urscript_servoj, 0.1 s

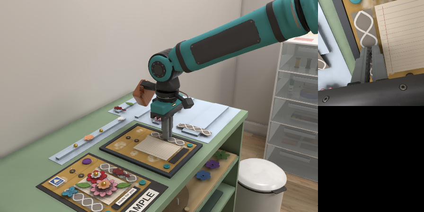R joints 10 -1 118 0 63 1, 598 -94 16, 0 0 -100, 19 98 0, 6. Camera 290 671 494, 36 -83 -42, -92 -39 -2
servoj([0.1733, -0.0232, 2.0556, 0.0015, 1.1062, 0.0202])
rq_move(242)

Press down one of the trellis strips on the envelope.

servoj([0.1735, -0.0184, 2.0628, 0.0016, 1.0944, 0.0200])
rq_move(237)
